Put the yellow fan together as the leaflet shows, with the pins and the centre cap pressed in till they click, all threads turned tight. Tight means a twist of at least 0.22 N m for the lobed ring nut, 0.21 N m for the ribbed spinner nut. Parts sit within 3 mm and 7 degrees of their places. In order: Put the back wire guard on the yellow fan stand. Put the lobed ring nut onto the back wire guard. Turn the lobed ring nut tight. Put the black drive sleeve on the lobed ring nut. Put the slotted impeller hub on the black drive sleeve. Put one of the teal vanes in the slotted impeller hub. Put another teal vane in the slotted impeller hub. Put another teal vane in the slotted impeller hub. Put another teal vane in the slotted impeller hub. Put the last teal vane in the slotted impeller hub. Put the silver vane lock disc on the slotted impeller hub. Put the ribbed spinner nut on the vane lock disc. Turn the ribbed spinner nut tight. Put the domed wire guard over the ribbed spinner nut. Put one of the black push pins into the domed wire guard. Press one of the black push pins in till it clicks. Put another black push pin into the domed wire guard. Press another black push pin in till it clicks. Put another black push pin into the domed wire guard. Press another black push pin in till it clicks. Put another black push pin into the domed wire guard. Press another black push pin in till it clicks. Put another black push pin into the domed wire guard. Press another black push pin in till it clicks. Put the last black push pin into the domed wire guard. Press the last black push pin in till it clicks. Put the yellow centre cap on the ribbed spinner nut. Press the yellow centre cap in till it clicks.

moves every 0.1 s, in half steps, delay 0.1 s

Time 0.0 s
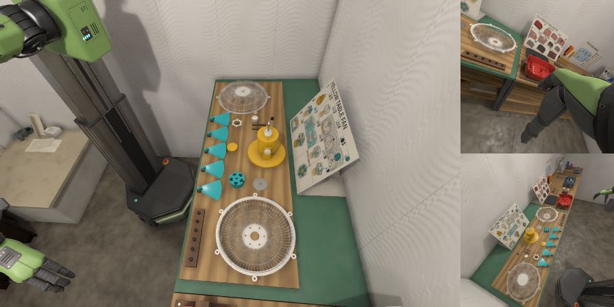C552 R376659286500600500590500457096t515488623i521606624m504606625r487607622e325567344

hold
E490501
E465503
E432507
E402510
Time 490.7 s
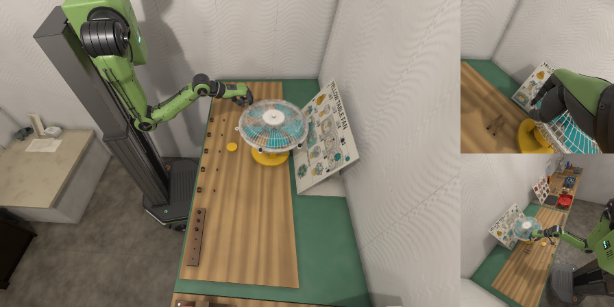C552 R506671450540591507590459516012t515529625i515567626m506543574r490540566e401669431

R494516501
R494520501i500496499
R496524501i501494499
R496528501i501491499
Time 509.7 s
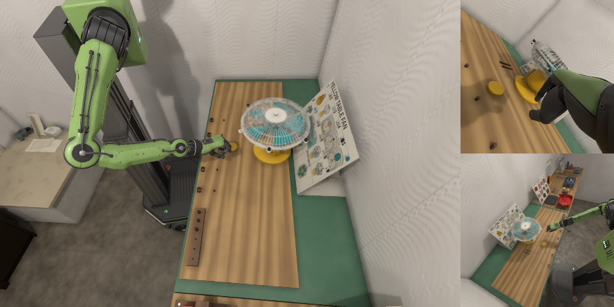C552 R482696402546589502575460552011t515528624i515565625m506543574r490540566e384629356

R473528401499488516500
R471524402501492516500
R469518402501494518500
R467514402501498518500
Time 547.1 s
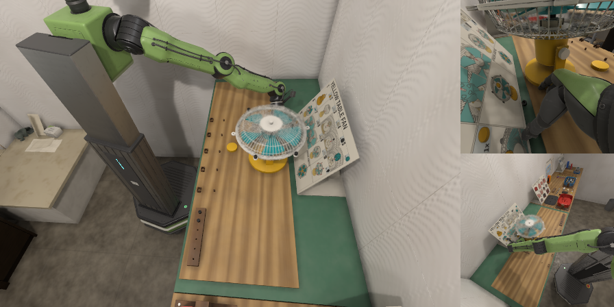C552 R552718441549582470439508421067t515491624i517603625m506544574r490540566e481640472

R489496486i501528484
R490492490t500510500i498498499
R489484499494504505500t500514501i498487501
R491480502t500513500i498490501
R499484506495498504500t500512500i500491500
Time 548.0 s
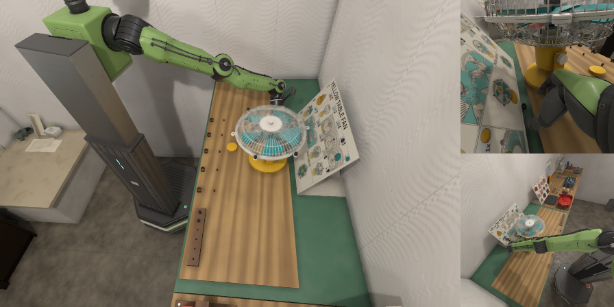C552 R551715441547582467439503421036t515514625i515586625m506544574r490540566e480641471

R504498492t500508500i500488500
R504500492499496498500t500508500i500488500
R504500492t500508500i500487500
R504500492499496498500t501504499i501493499
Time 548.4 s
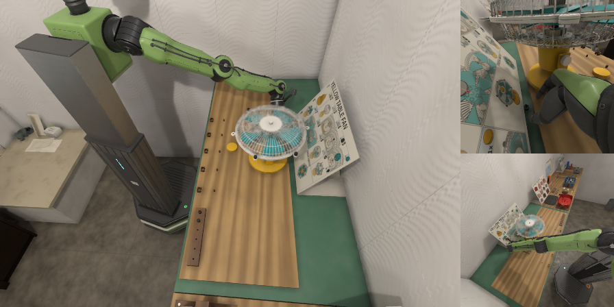C552 R552715440548581467441502419018t515525625i515572626m506544574r490540566e480642469

R502500490t502520493i503479493m500500498r500500498
R502500493497496500500t500504499i500494499m501500500r499500500
R502498493t502518494i503481493m500500498r500500498
R504500492500496500500t503526487i505474486m500500497r500500497
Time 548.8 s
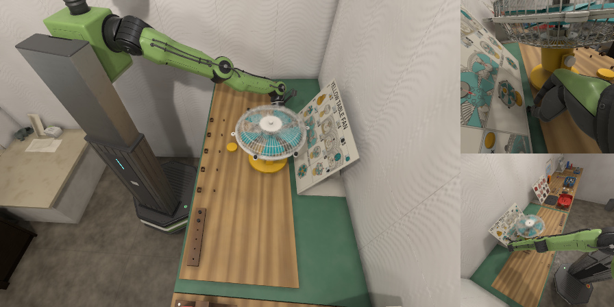C552 R553715438549581467443501418000t516540621i517554622m506544573r490540565e480643468

R504500492500496500500t500497501i499502501m500500501r500500501
R503500495t499490504i497511504m500500502r500500502
R503498495499496498500t500489503i498512504m500500502
R503498495m500500501
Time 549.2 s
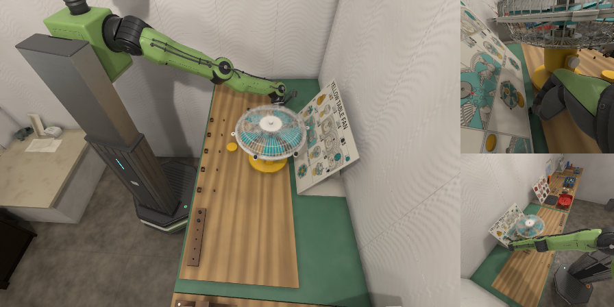C552 R554715437550581468445501417000t515538622i517555623m506544573r490540565e480643467

R501500494498496501500
R502500496
R502500496499498498500
hold
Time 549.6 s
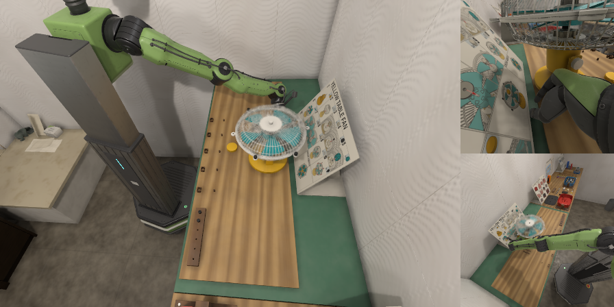C552 R555715435550581468447500415007t515531624i516563626m506544574r490540566e480643466

hold
hold
R502504499501496502500
R504508499501492502500
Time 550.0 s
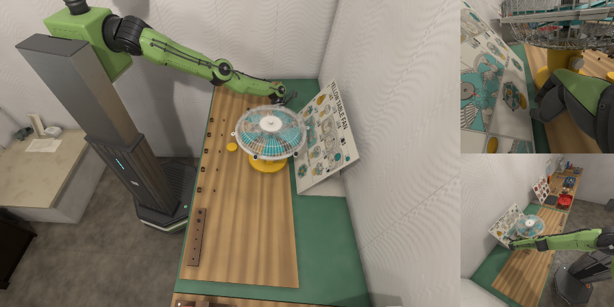C552 R555715435551580468447500415007t515531624i516563626m506544574r490540566e480643466

R506510498501490502500
R506512498500490500500
R503510497500492500500
R503510500500494500500
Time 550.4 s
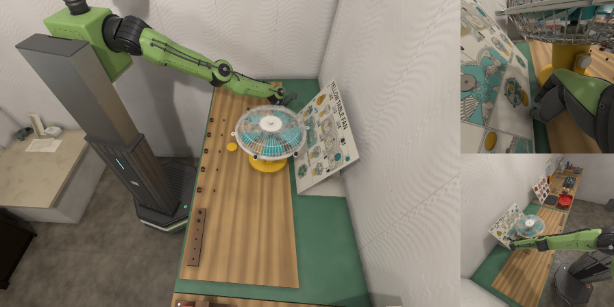C552 R556717435552581472453500412007t515531624i516563626m506544574r490540566e479644465

R500508500500494500500
R500508500t500500501
R500504500500498500500
hold
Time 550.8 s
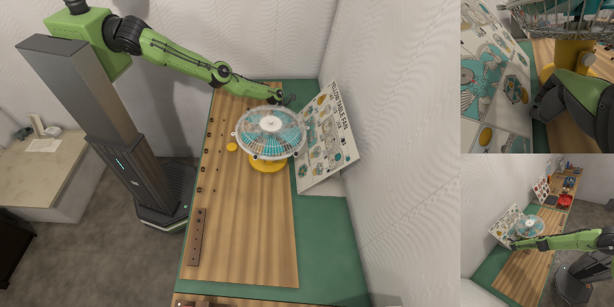C552 R557719435553581474456500410007t515532624i516563626m506544574r490540566e479645465

Rt500499501
Rt500498501
R502502499
R503504497500498500500
R503504497500496500500t500496500
hold
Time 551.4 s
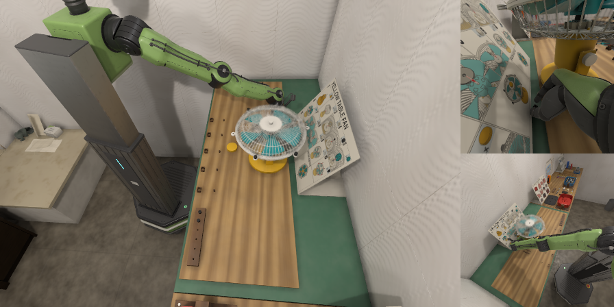C552 R557719435554581475457500410005t515533624i516563626m506544574r490540566e479645465

hold
Rt500495501
hold
Rt501494502
hold
Rt500499501i500496500
Rt500503501i500495500
Ri500495500
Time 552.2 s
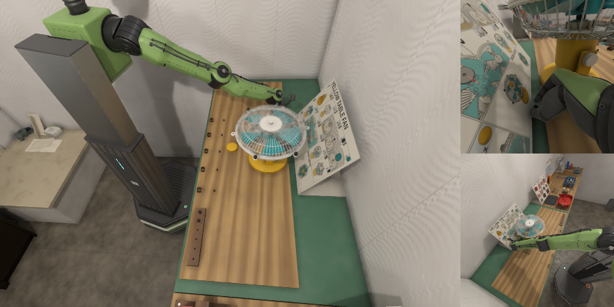C552 R557719435554581475458500409004t514534624i516561626m506544574r490540566e479646464

Rt501504500i501495500
Rt502504500i501495500
Rt502504500i501494500
Rt501501500i500496499
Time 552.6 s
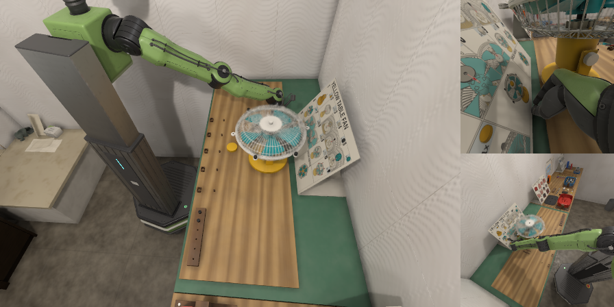C552 R557719435554581475458500409000t514538624i516556626m506544574r490540566e478646464

Rt502506498i501492497m500500499r500500499
Rt502508497i502491496m500500497r500500497
Rt503514496i502489496
Rm500500497r500500497
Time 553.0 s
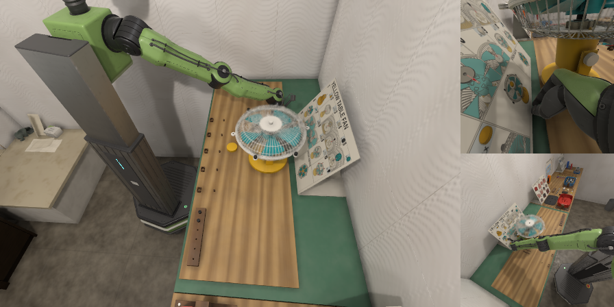C552 R557719435554581475458500409000t513537625i517551626m506544573r490540564e479646464

Rt503516495i501490496m500500497r500500497
hold
Rt504517495m500500497r500500497
hold
Rt503513496i501493497m500500498
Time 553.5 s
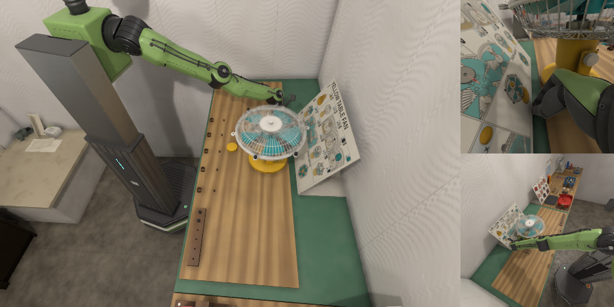C552 R557719435554581475458500409000t513537625i517550625m506544569r490540561e479646464

Rt501504499i500498500m500500501r500500501
Rt500499500i500501501
Rt500498500i500502501
R500504500t500496500i499502501
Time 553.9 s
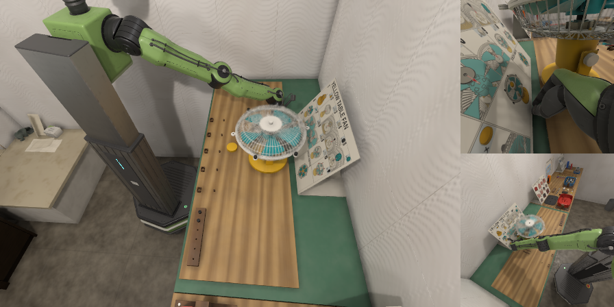C552 R557719435554581475458500409000t513537625i516552626m506544568r490540560e479646464

Rt500494500i499503501
Rt501486499i498514499m500500503r500500503
Rt502483500i498517498m500500504r500500504
Rt503482500i499516496m500500504r500500504
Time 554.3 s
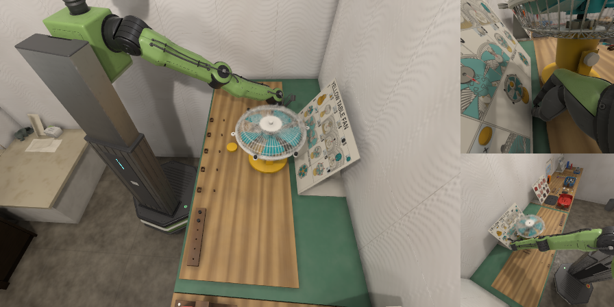C552 R557719434554581475458500409003t513533623i515560626m506544570r490540562e479646464

Rt504484501i500505499r500500503
Rt504485501i500498501m500500502
Ri500495502
Rt505488502r500500501
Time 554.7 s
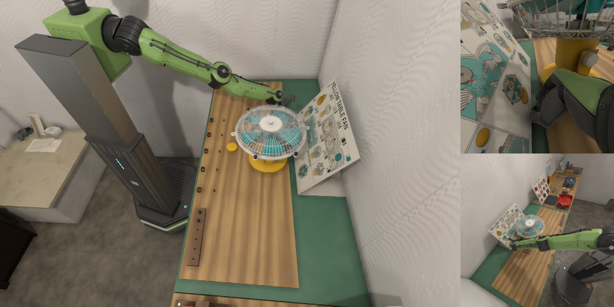C552 R557719434554581475458500409016t513526622i515569625m506544574r490540565e478646464

Rt505488503
Rt506488503
hold
Rt506488503
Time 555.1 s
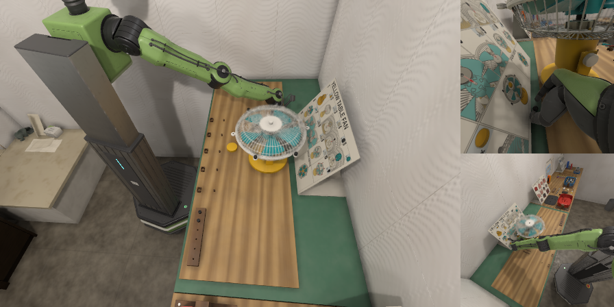C552 R556719434554581475458499409015t513525623i515566626m506544574r490540566e478646464

R505502503502502499500t504492503i500496500
R503500503506508498500t502505502i500495500
R500500503509516495500t502507499i501488497m500500499r500500499
R498500501507514496500t504525492i505473489m500500497r500500497
Rt506539481i508462478
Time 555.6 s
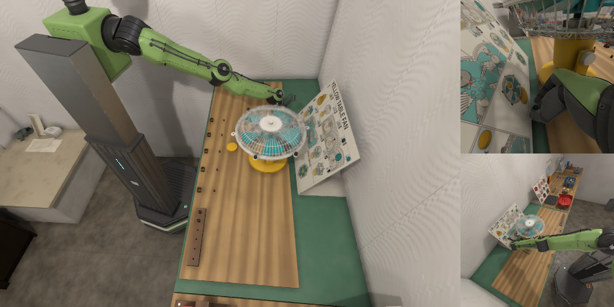C552 R556719435554581475454504411007t513530624i516560625m506544574r490540566e480644467

R497498497502500499500t505532483i507471482m500500497r500500497
R499500498t503524489i505476487m500500497r500500497
R500502500500498500500t502514494i503484492m500500497
Rt502491504i498513504m500500502r500500504
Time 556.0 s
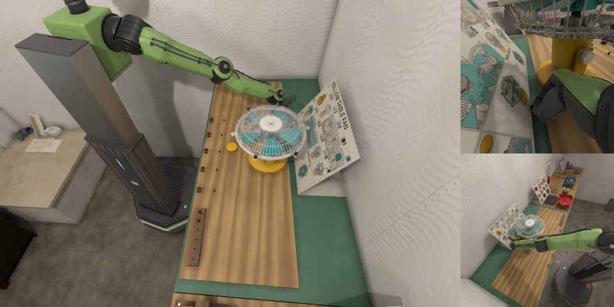C552 R556719435554581476452506413000t513542620i518548621m507544570r490540562e480642468

Rm500500502
Rm500500505
Ri498511503m500500502
Ri499504501m500500502
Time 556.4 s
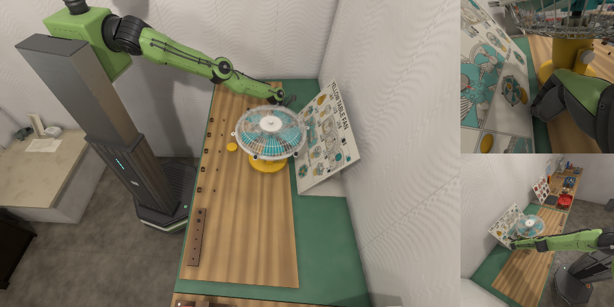C552 R557719435554581476452505412000t515534624i517555623m507544571r490540565e480643468

Ri500501501
R503498497497496500500i500499500
R505496496494494502500t501498501i500499500
hold
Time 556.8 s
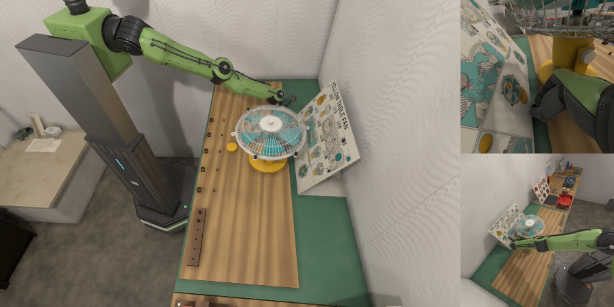C552 R557719435554581476453505412004t514534624i516562626m507544574r490540566e480643467

hold
Rt503498501
hold
Rt504498501
hold
Rt505497501
R503500497500498500500
R506500498500496500500t505497500
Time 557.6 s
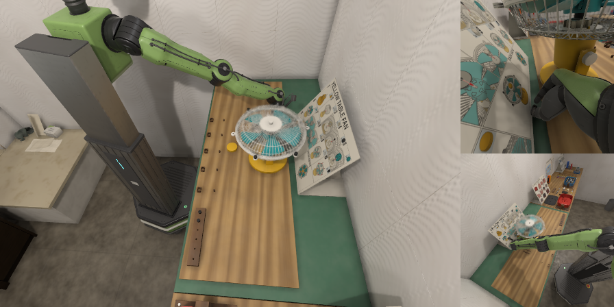C552 R557719434554581475455503411004t513534624i516561626m507544574r490540566e479644466

hold
R505500496t506496501
hold
Rt507496501
R503502500500500500500
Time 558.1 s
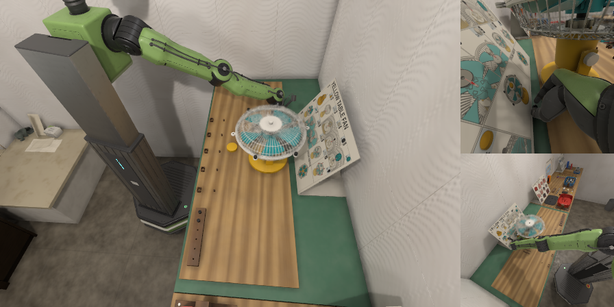C552 R557719434554581476457502410004t513534624i516561626m507544574r490540566e479644466

Rt508496501
Rt508495502
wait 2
R503500495500502497500t508494502
R506498492502504496500
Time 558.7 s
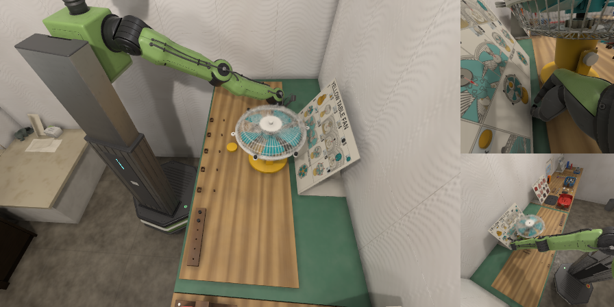C552 R557719434554581476457502410003t514534624i516561626m507544574r490540566e479644466

hold
R506500495t509495501
hold
Rt510495501
hold
Rt511495501
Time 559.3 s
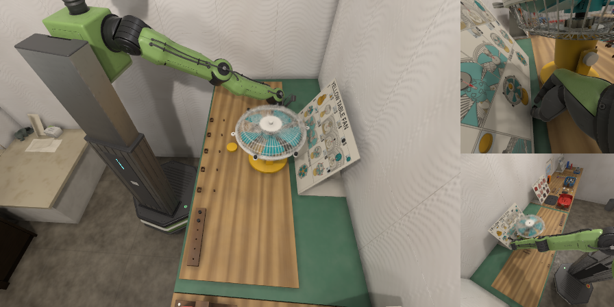C552 R557719434554580476456503410004t513533624i516561626m507544574r490540566e480644466

hold
R503494497502506499500
R500490500502512499500
R497486505499514498500
R491484515499514498500
R489486530498510501500t502496501
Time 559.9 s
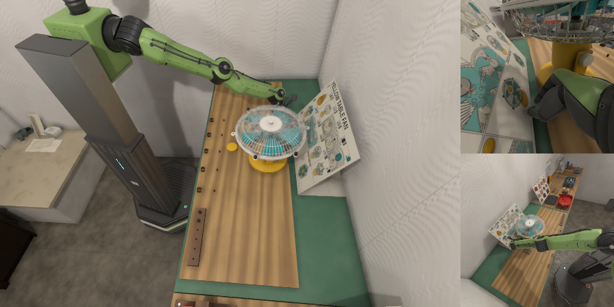C552 R556717434553580473450504413006t522531625i516561626m507544574r490540566e480643467

R486492548498504504500t495502500
R484496562497496505500t492504500
R484500565498492504500t492504499
R488502554500492503500
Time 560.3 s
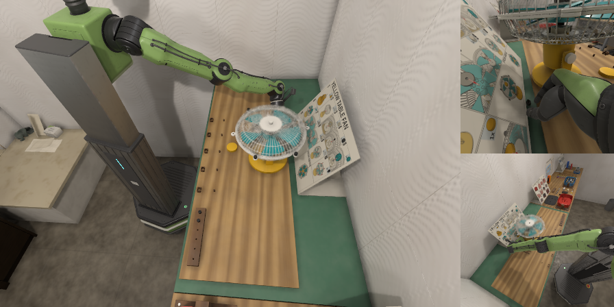C552 R554715443551581470447501415007t520530625i516561626m507544574r490540566e479645468

R491502539500494503500t498501499
R495500522501496502500
hold
hold
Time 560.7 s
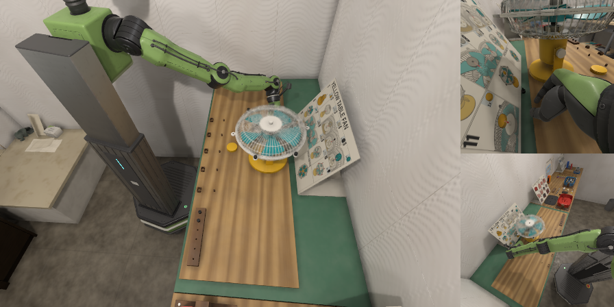C552 R552716452550582472451500413005t515532624i516561626m507544574r490540566e477648468

hold
hold
hold
R499500498
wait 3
R500494500
R500480500e499482498
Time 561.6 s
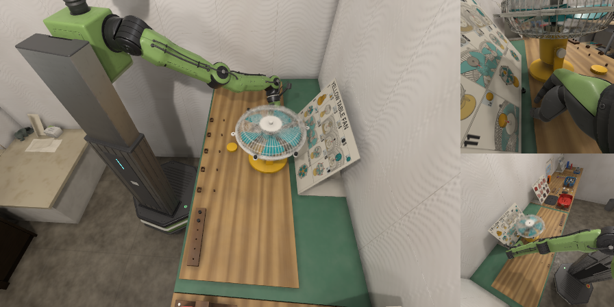C552 R552716452550582472451500413005t515533624i516561626m507544574r490540566e477648468

R500464500e499464498
R497452500e499456498
R497452500e499456498
R497460500500500500500e500458500
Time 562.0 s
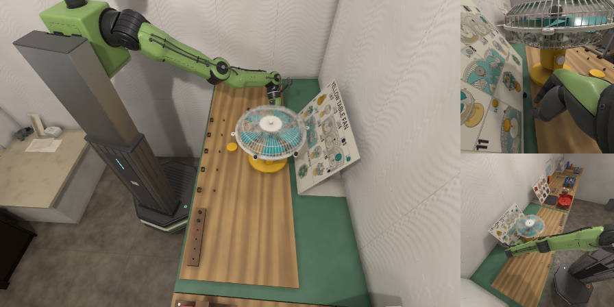C552 R552709452550582472451500413005t515533624i516561626m507544574r490540566e477642467

R499476498e500474500
hold
hold
hold
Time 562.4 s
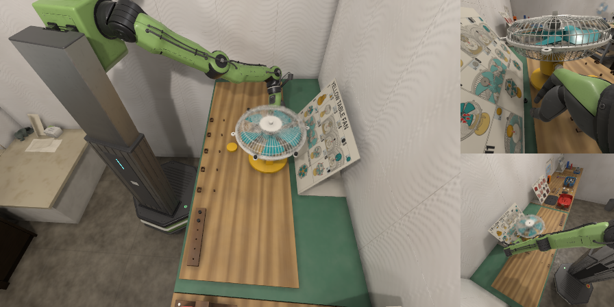C552 R552703452550582472451500413005t515533624i516561626m507544574r490540566e477636468

hold
hold
R500512490499496498500
R499526477499490498500
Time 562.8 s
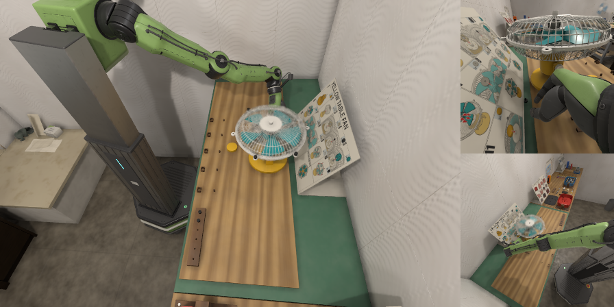C552 R552704452551582472452500412005t515532624i516561626m507544574r490540566e477636467

R499538464497486497500
R502540459499486496500
R502536459500486497500
R505526462499488498500
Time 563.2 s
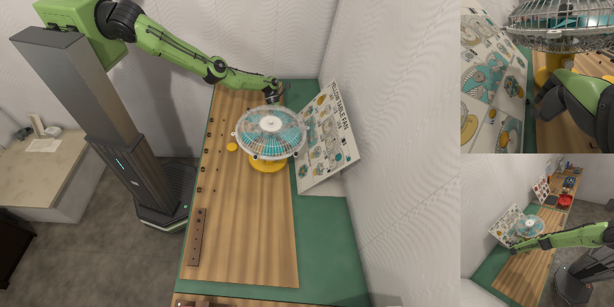C552 R552711445554580475459500409005t515532624i516561626m507544574r490540566e475639464

R506518464500492500500
R508510465500494500500
R507506471502496499500
R505504478502496499500
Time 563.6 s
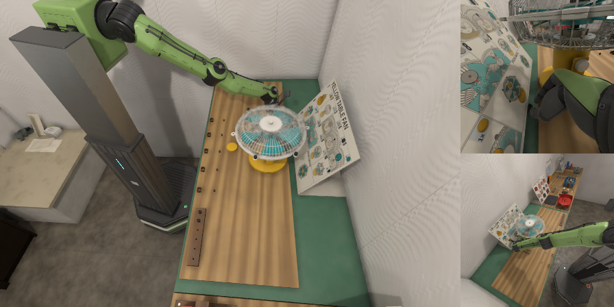C552 R554715438556580479465500406005t515532624i516561626m507544574r490540566e474639461

R503502487
hold
hold
hold
hold
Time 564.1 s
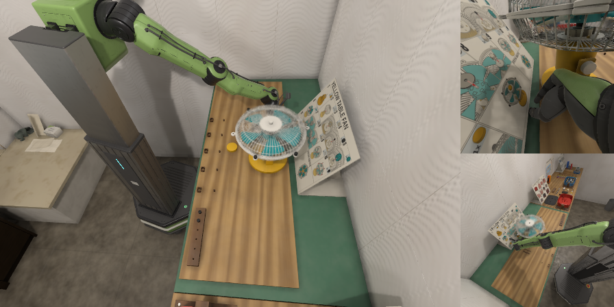C552 R555716435557580481467501406005t515532624i516561626m507544574r490540566e474639461

R502502499497496500500
R503504497497490500500
R506510495498486501500
R507512496500484500500
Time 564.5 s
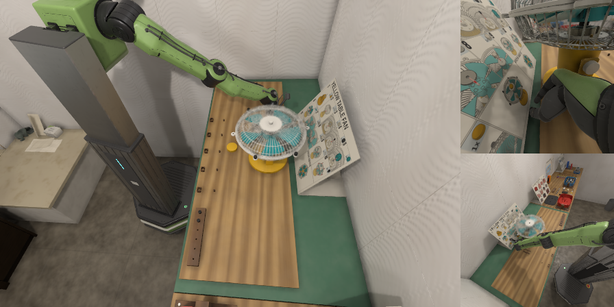C552 R555716434558580482472499404005t515532624i516561626m507544574r490540566e474640459

R506512498500486500500
R506508498500488500500
R507506499500490500500
R506504498499492498500
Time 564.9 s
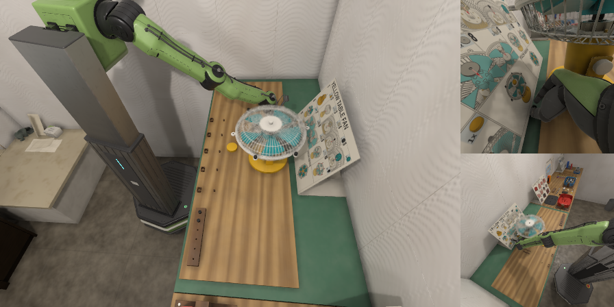C552 R557719434559580488481499402005t515532624i516561626m507544574r490540566e473641457

hold
hold
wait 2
Rt500504500i501495500
hold
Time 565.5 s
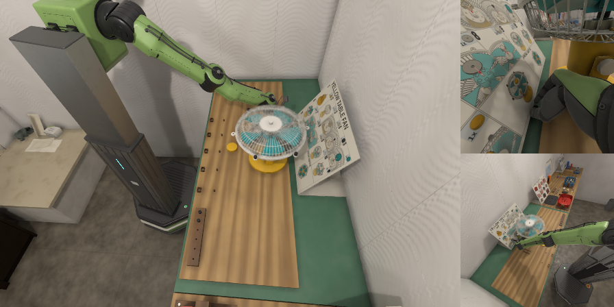C552 R557719434560579489484499401005t515532624i516561626m507544574r490540566e472642455

Ri501494500
Rt500504500i500494500
Ri500495499
Rt500504500i500497499
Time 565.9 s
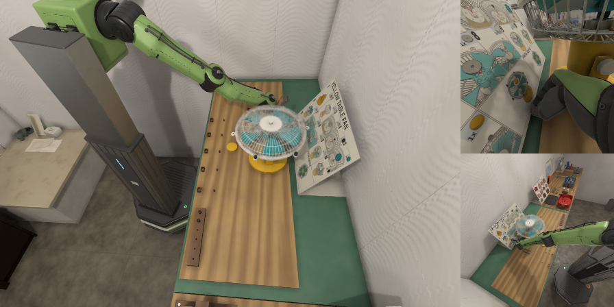C552 R557719434560579489484499401000t515536624i516556626m507544574r490540566e472642455

Rt500503499i501495498
Rt501507497i502491497m500500498r500500497
Rt501508497i502489497m500500497
Rm500500497r500500497
